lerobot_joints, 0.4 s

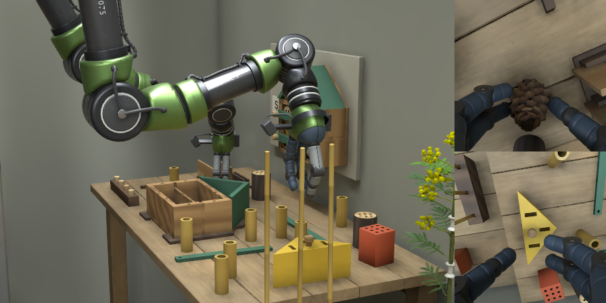R joints 13 -1 109 -39 -105 -101, 426 -363 190, 1 4 -100, 24 97 4, 30, tips 0 -24 145, 12 23 147, -12 23 147. L joints -9 20 56 -40 -59 -106, 610 201 39, 0 0 -100, 65 76 0, 37, tips 0 27 145, 12 -27 146, -12 -27 147. Torso joints 828. Base. Camera -424 -1413 555, 53 82 -22, 84 -55 -1
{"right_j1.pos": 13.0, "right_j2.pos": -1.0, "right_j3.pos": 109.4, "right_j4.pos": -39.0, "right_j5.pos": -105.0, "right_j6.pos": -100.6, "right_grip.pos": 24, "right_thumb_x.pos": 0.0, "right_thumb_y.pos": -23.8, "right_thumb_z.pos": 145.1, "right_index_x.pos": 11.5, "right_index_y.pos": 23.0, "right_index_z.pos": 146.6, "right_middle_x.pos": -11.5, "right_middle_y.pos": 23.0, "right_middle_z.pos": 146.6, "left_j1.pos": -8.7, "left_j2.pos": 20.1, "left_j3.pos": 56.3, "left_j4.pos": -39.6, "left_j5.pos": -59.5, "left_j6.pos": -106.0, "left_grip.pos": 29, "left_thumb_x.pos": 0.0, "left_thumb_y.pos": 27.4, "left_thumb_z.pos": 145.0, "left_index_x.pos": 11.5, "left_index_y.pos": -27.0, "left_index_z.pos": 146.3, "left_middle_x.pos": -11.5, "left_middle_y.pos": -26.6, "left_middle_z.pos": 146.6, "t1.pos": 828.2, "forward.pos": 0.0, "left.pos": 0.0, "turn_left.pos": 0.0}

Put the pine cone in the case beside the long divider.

{"right_j1.pos": 13.9, "right_j2.pos": 2.1, "right_j3.pos": 98.6, "right_j4.pos": -36.4, "right_j5.pos": -110.0, "right_j6.pos": -80.0, "right_grip.pos": 23, "right_thumb_x.pos": 0.0, "right_thumb_y.pos": -23.6, "right_thumb_z.pos": 144.9, "right_index_x.pos": 11.5, "right_index_y.pos": 23.1, "right_index_z.pos": 146.2, "right_middle_x.pos": -11.5, "right_middle_y.pos": 23.1, "right_middle_z.pos": 146.2, "left_j1.pos": -9.9, "left_j2.pos": 16.9, "left_j3.pos": 67.4, "left_j4.pos": -37.8, "left_j5.pos": -67.7, "left_j6.pos": -108.7, "left_grip.pos": 17, "left_thumb_x.pos": 0.0, "left_thumb_y.pos": 16.8, "left_thumb_z.pos": 142.7, "left_index_x.pos": 11.5, "left_index_y.pos": -18.0, "left_index_z.pos": 144.3, "left_middle_x.pos": -11.5, "left_middle_y.pos": -18.1, "left_middle_z.pos": 145.0, "t1.pos": 828.2, "forward.pos": 0.0, "left.pos": -0.2, "turn_left.pos": 0.0}
